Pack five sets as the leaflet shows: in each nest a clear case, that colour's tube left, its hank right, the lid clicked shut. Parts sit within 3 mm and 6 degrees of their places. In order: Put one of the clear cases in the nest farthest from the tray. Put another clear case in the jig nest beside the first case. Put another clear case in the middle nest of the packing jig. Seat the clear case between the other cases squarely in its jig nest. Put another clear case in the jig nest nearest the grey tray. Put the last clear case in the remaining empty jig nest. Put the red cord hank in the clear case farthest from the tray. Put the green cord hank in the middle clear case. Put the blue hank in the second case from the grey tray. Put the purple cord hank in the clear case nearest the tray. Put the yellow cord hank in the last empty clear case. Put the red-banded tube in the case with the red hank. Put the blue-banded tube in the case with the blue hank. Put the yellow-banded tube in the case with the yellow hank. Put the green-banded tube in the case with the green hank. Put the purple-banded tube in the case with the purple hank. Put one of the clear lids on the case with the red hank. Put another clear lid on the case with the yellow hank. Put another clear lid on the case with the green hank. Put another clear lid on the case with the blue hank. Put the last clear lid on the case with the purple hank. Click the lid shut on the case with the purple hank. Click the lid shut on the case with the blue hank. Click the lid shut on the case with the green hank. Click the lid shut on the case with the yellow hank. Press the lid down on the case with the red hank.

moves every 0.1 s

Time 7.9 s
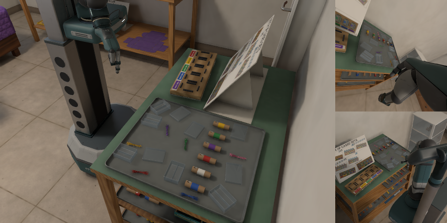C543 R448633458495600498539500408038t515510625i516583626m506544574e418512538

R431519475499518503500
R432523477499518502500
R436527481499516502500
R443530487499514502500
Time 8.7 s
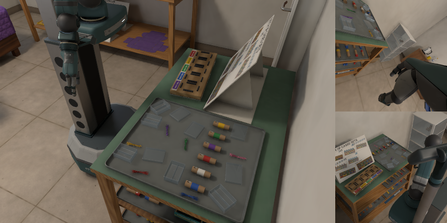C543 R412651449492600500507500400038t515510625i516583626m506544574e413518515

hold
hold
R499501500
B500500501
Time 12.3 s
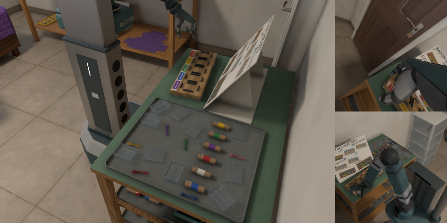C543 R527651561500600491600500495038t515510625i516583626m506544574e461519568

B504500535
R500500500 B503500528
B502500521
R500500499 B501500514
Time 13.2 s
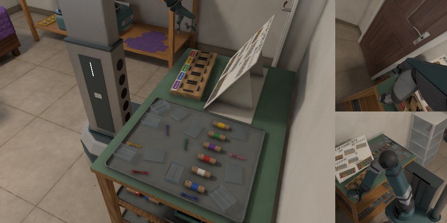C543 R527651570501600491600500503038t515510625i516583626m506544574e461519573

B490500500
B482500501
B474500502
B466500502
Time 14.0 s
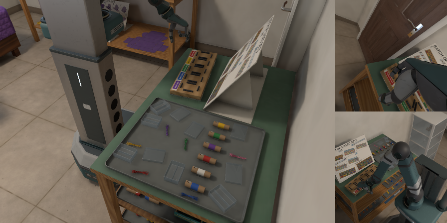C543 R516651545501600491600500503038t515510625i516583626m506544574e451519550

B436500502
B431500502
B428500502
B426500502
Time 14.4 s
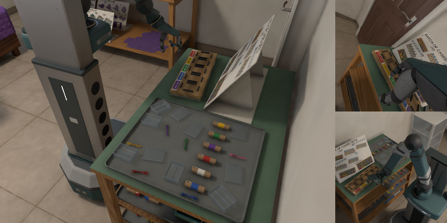C543 R504651519501600491600500504038t515510625i516583626m506544574e440519525

B425499502
B423499502
B423500500
B424500499
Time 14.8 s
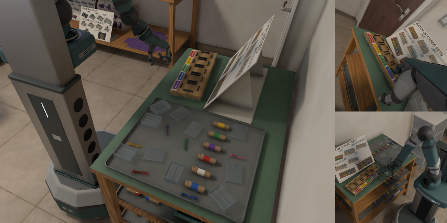C543 R492651491501600491600500504038t515510625i516583626m506544574e428519497

B427500501
B430500502
B434500501
B437500501
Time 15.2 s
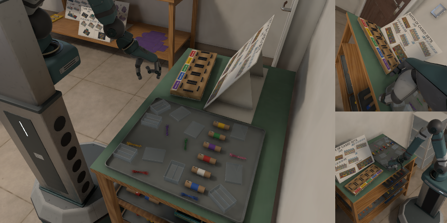C543 R481651465501600491600500505038t515510625i516583626m506544574e417519470

B443500501
B449500501
B455500501
B462500501
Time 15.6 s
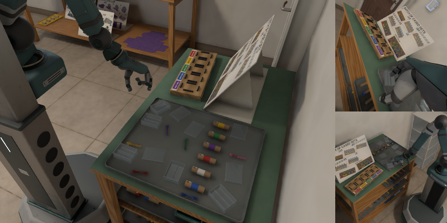C543 R474651446501600491600500505038t515510625i516583626m506544574e409519450

B470500501
B478500501
B485500500
hold
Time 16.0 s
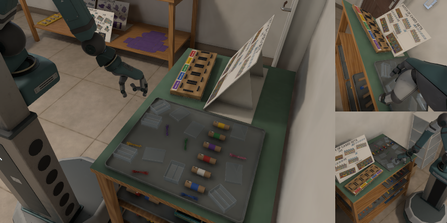C543 R470651439501600491600500505038t515510625i516583626m506544574e405519441

hold
hold
hold
hold
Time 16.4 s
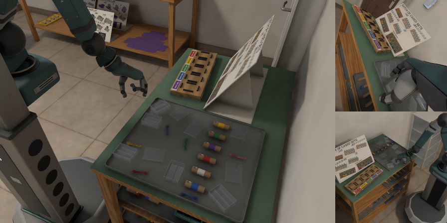C543 R470651439501600491600500505038t515510625i516583626m506544574e405519441

hold
hold
hold
hold
hold
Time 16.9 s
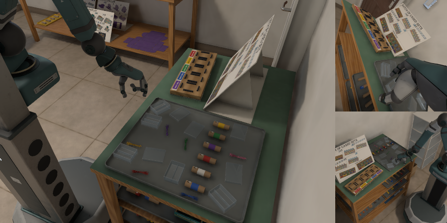C543 R470651439501600491600500505038t515510625i516583626m506544574e405519441

R505495490500503500500
R511491479500505500500
R518489465500508500500
R523490454499510500500
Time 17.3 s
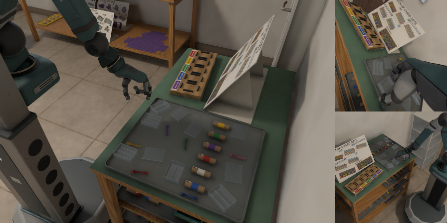C543 R476648429500600491600500496038t515510625i516583626m506544574e404518438

R527493445499512500500
R529496440499512500500
R530498438499511500500
R529500438499510500500
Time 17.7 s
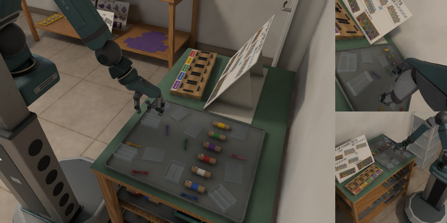C543 R488647406498600491598500481038t515510625i516583626m506544574e409522431

R528503438498509500500
R528506438498508500500
R529510438498508500500
R528514440499507499500
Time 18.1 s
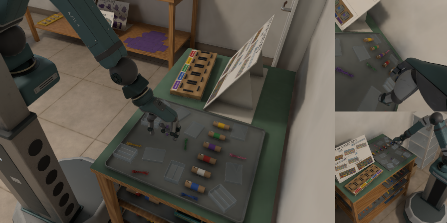C543 R500650382496599490595501469038t515510625i516583626m506544574e418530420

R524517447499506499500
R520519456499504499500
R513516471499503499500
R507513483
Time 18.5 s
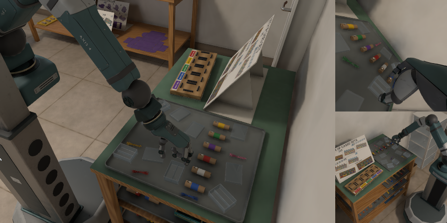C543 R507656367495599490593500464038t515510625i516583626m506544574e426541411

R503508492
R502504496
R501502498500500500500
hold
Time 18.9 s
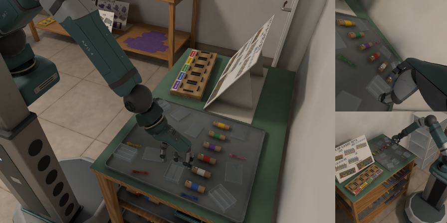C543 R508658365496599489593500464038t515510625i516583626m506544574e428543410

R500500499
hold
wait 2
R499510500
R498519499500501500500
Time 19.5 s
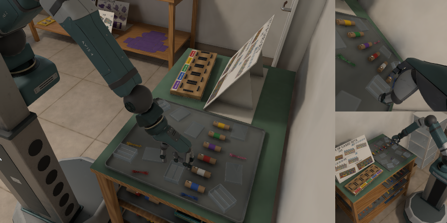C543 R508659365496599489593500463038t515510625i516583626m506544574e428544409

R498523499
R499519500
R499511500
R500504500
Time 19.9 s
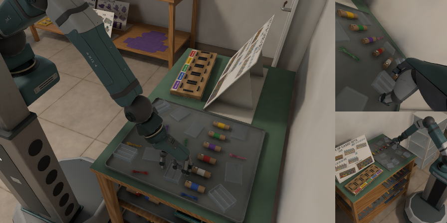C543 R507667365496599489593500463038t515510625i516583626m506544574e431548407

hold
R500500501t500505500i500494500
Rt500501500i500499500
Rt500504500i500496500m500500498
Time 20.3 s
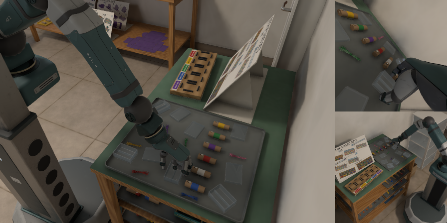C543 R507667365496599489593500463035t515513625i516581626m506544574e431548407

Rt500504500i500495500m500499500
Rm500500501
Rt500504500i500495500m500500501
Rt500499500i500499500
Rt500503499i500496499m500500499
R500499500t500504499m500500497
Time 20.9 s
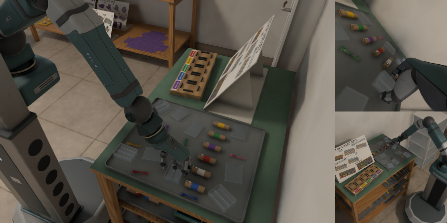C543 R507667365496599489593500463029t515515624i516575625m506543574e431548407

R500495500t500506499i500495499
R500490500m500500497
R500483500m500500497
R500479500m500500497
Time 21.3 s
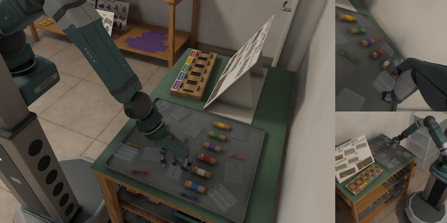C543 R507662365496599489593500463028t515516624i515575625m506544570e430546408

R500479500m500500497
R499484500500500500500
R500491500
R500497500
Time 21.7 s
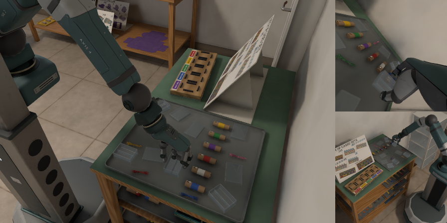C543 R507657365496599489593500463028t515516624i515575625m506544568e427542410

hold
hold
R502494512499497500500
R505489526499494500500
R509486544497489500500
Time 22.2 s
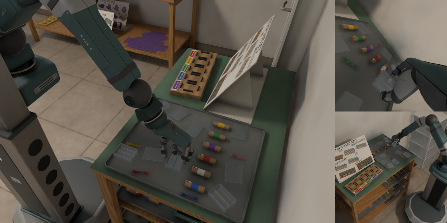C543 R508655370496599488594499467028t515516624i515575625m506544567e426540412

R512487556496485500500
R514488564495482499500
R515490568494481499500
R515492570494480499500
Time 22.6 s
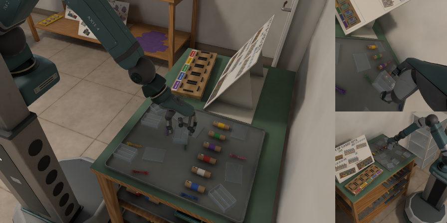C543 R513650393501598481599497490028t515516624i515575625m506544567e426535423

R515493572494479499500
R515494572493479498500
R515496572493478498500
R515497572493479497500
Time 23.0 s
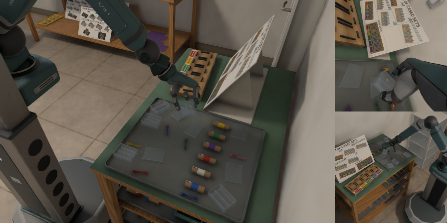C543 R519647421510596472598495520028t515516624i515575625m506544567e426533435

R514498572493479497500
R514498573493479497500
R514498573493479496500
R514499572494480496500
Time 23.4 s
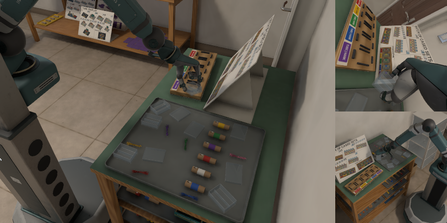C543 R525646449523592468587495549028t515516624i515575625m506544567e429534446

R513500572494481496500
R513501572494481495500
R514501572494481494500
R513502571494482494500
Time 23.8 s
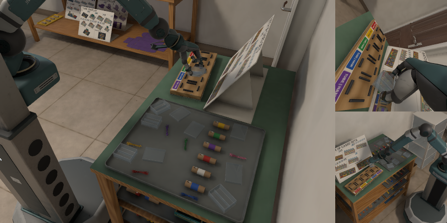C543 R532646477538587468571495571028t515516624i515575625m506544567e432539457

R513502571494482494500
R513503571494483494500
R513504570495484494500
R513505570495485494500
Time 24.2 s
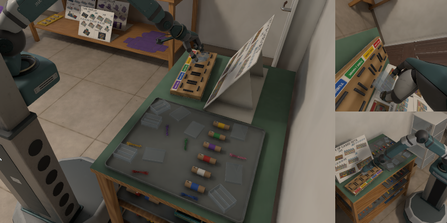C543 R538647505552581471552497586028t515516624i515575625m506544567e435547468

R513506569495485494500
R512507564496487495500
R511508556498490496500
R507506540499493497500
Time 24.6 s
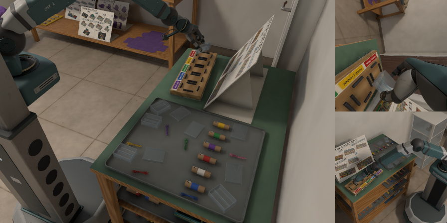C543 R543650530562575477535500594028t515516624i515575625m506544567e438559479

R504505525
R502503513500498499500
R501502508
hold
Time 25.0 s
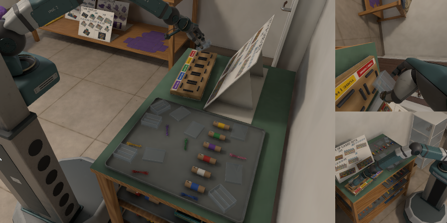C543 R544651537564574479531500595028t515516624i515575625m506544567e439564482

R500500502
hold
hold
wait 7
R500507500
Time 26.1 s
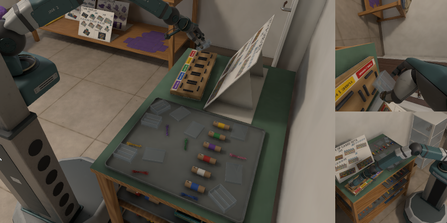C543 R544651538564574479531500595028t515516624i515575625m506544567e439564482

R499514500
R498518500
R499515501
R501510500500500499500
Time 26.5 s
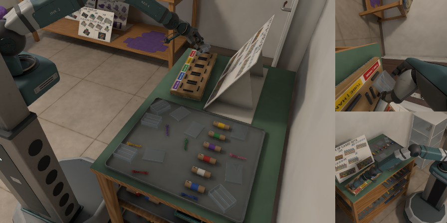C543 R544657538564574479531500595028t515516624i515575625m506544567e440568483

R503507499
R504505498500500499500
R504505499500500499500
R504505499
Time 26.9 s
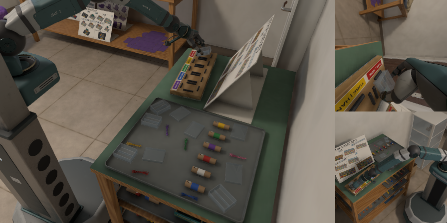C543 R546660537565573479531500595028t515516624i515575625m506544567e441570483

R504506499500500499500
R504506499
R504505499500500499500
hold
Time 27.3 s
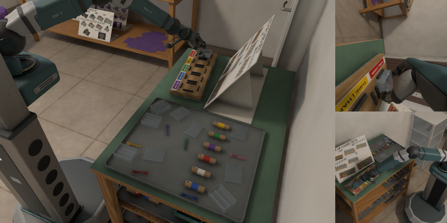C543 R547662537565573479531499595028t515516624i515575625m506544567e442573483

Rt499504500
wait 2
Rt500503500i500498500
Rt501500500i500501500
R501501499t500498500i500502500
Rt500497500i500503500
Rt500497500
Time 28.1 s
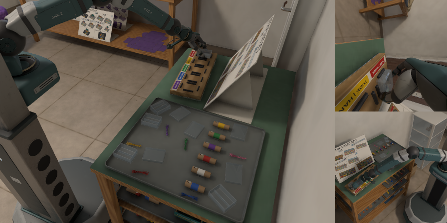C543 R548662537565573479532499595031t515514624i515577625m506544567e442574483

Rt500499500i500502500m500500501
R499499501i500502500m500500504
Rm500500505
R499494500m500500505
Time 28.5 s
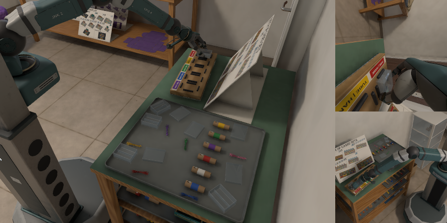C543 R547662537565573479531499595033t515513624i515580625m506543572e442573483

R499483498i500501500
R494476486501502501500
R487477466502506502500
R482483448505510504500t500488500i500512500
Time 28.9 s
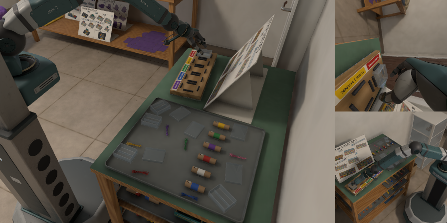C543 R544654528563574477536498593034t515513624i515581625m506543574e440563480

R484486438507514506500i500513500
R487489433509517507500
R489491431510519507500i500503500
R491493429510520507500
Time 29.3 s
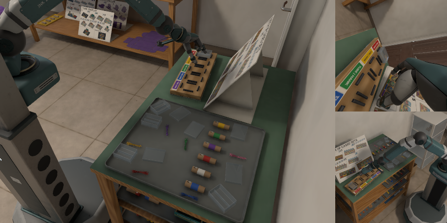C543 R538650502551582474558490581052t515501624i515593625m506543574e436549469

R493494428511521507500
R495495427512522507500
R496496427512523507500
R496497427512524506500
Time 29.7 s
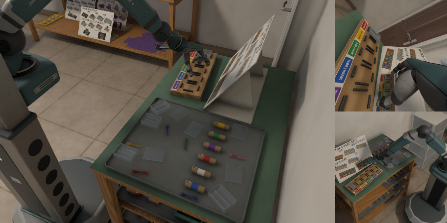C543 R535648474534591475581485557052t515501624i515593625m506543574e434541457

R497497427512524505500
R497498426513524505500
R498498426513525504500
R498500426513525503500
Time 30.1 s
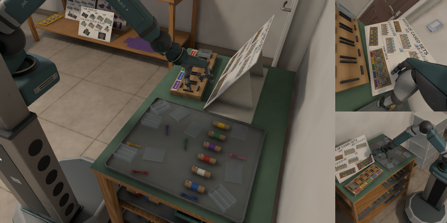C543 R533647445521596483596483523052t515501624i515593625m506543574e433538445

R498501426512525503500
R498501426512525502500
R499501426512525501500
R500502426512525501500
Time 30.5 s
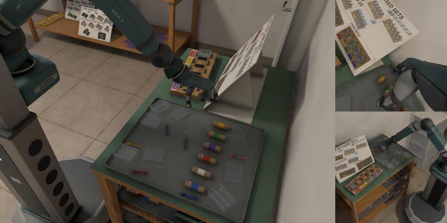C543 R532648417515599495598485486052t515501624i515593625m506543574e433539433

R500503427512525500500
R500504426512525499500
R500505426512524499500
R502506427511523499500
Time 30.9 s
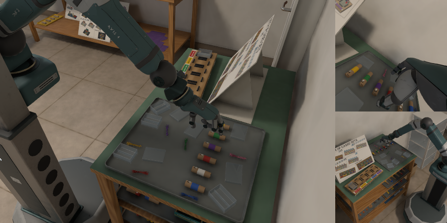C543 R533650389515599507587490451052t515501624i515593625m506543574e434544421

R503507427510522498500
R504509428510522498500
R506510428509521497500
R508512433508518497500
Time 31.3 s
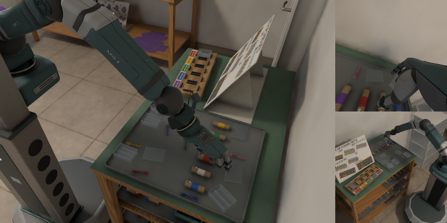C543 R536653361521596516568497426052t515501624i515593625m506543574e437555408

R510514440506515498500
R509513454504510498500
R507510470501505499500
R505506484500502499500
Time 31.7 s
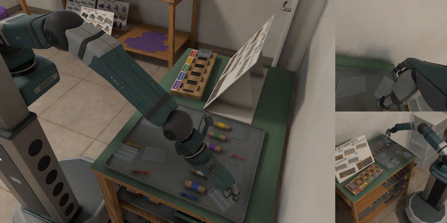C543 R539658344525595518558501418052t515501624i515593625m506543574e439570400

R503503491
R502502495
hold
hold
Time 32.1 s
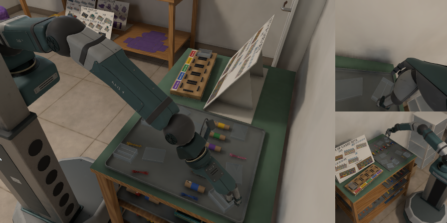C543 R540659343525595518557500418052t515501624i515593625m506543574e440573399

R500500500
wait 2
R500510500
R500519499500500500500
R500523499
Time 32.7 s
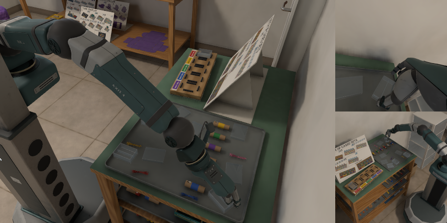C543 R540663343525595518557500418052t515501624i515593625m506543574e440576398

R499519500
R499510501
R500504500
hold
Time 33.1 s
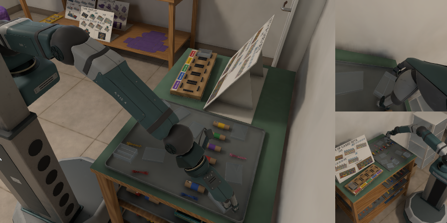C543 R540668343525595518557500418052t515501624i515593625m506543574e441579398

R500500500t500505500i500494500
Ri500490500
Rt500505500i500495500
Rt500505500i500495500
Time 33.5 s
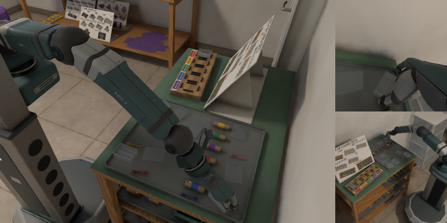C543 R540668343525595518557500418044t515505624i515586625m506543574e441579398

Rt500502500i500498500
Rt500504500i500494500m500500498
R500499500m500500497
R500495500t500505500m500500497
R500490500m500500497
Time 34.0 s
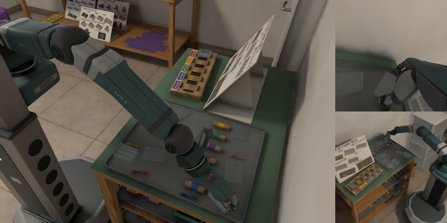C543 R540667343525595518557500418043t515506624i515584625m506543571e441579398

R499483500i501495500m500500497
R499479500
R500479500
R500484500
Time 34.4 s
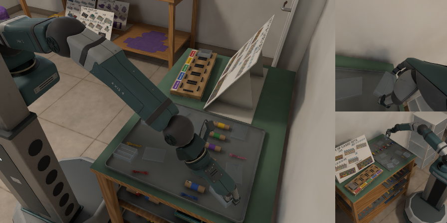C543 R540659342525595518557500418043t515506624i515584625m506543568e440574398

R500490500
hold
hold
hold
R495496512500499500500
